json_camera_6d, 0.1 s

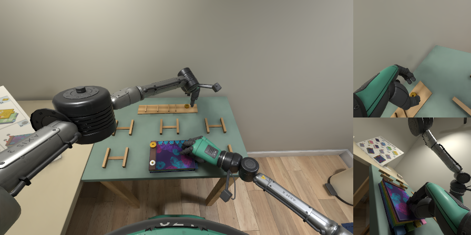R 32 135 575, -55 21 81, -65 -71 -26, 0, tips 14 49 121, 23 53 127, 3 53 126, -13 47 122, -27 49 109. L 82 -81 728, 0 63 77, -28 74 -61, 39, tips 15 -19 125, 24 -73 125, 7 -73 125, -10 -40 66, -21 -39 60. Base. Head 0 48. Camera 564, 0 -64 -77
{"right": {"position": [0.032, 0.135, 0.575], "rotation": [-0.520, 0.667, -0.533, -0.650, -0.714, -0.259], "gripper": 0.000, "thumb": [0.014, 0.049, 0.121], "index": [0.023, 0.053, 0.127], "middle": [0.003, 0.053, 0.126], "ring": [-0.013, 0.047, 0.122], "little": [-0.027, 0.049, 0.109]}, "left": {"position": [0.082, -0.081, 0.728], "rotation": [0.961, 0.217, -0.172, -0.276, 0.742, -0.610], "gripper": 0.039, "thumb": [0.015, -0.019, 0.125], "index": [0.024, -0.073, 0.125], "middle": [0.007, -0.073, 0.125], "ring": [-0.010, -0.040, 0.066], "little": [-0.021, -0.039, 0.060]}, "base": [0.000, 0.000, 0.000], "head": [-0.002, 0.834]}

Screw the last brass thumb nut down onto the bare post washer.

{"right": {"position": [0.033, 0.141, 0.584], "rotation": [-0.521, 0.662, -0.539, -0.658, -0.714, -0.241], "gripper": 0.000, "thumb": [0.016, 0.048, 0.122], "index": [0.021, 0.044, 0.124], "middle": [0.004, 0.046, 0.124], "ring": [-0.013, 0.047, 0.122], "little": [-0.027, 0.049, 0.109]}, "left": {"position": [0.061, -0.076, 0.743], "rotation": [0.961, 0.219, -0.169, -0.277, 0.738, -0.615], "gripper": 0.039, "thumb": [0.015, -0.019, 0.125], "index": [0.024, -0.074, 0.126], "middle": [0.007, -0.073, 0.126], "ring": [-0.010, -0.040, 0.066], "little": [-0.021, -0.039, 0.060]}, "base": [0.000, 0.000, 0.000], "head": [-0.005, 0.833]}
